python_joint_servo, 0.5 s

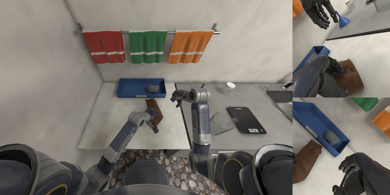R joints 23 18 -22 109 13 -89 -6, 491 -201 441, 0 0 -100, 98 17 0, 43, tips 15 18 124, 21 75 125, 4 76 125, -13 76 122, -28 78 109. L joints -22 4 -13 98 5 -59 -6, 415 -51 335, 7 -7 -99, -76 64 -10, 37, tips 15 -21 124, 21 -73 126, 4 -73 125, -12 -73 122, -28 -75 110. Torso joints 752. Base. Head 0 52. Camera 109 -1 984, 62 0 -79, 0 -100 0
right.servo_j([0.402, 0.314, -0.379, 1.901, 0.218, -1.547, -0.111])
right.gripper.move(0.043)
right.move_thumb(0.015, 0.018, 0.124)
right.move_index(0.021, 0.075, 0.125)
right.move_middle(0.004, 0.076, 0.125)
right.move_ring(-0.013, 0.076, 0.122)
right.move_little(-0.028, 0.078, 0.109)
left.servo_j([-0.383, 0.069, -0.219, 1.709, 0.095, -1.030, -0.108])
left.gripper.move(0.037)
left.move_thumb(0.015, -0.021, 0.124)
left.move_index(0.021, -0.073, 0.126)
left.move_middle(0.004, -0.073, 0.125)
left.move_ring(-0.012, -0.073, 0.122)
left.move_little(-0.028, -0.075, 0.110)
torso.move(0.752)
base.move(0.000, 0.000, 0.000)
head.move(0.001, 0.906)

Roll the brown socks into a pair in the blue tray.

right.gripper.move(0.042)
left.servo_j([-0.336, -0.070, -0.176, 1.758, 0.249, -0.837, -0.342])
left.move_middle(0.004, -0.072, 0.126)
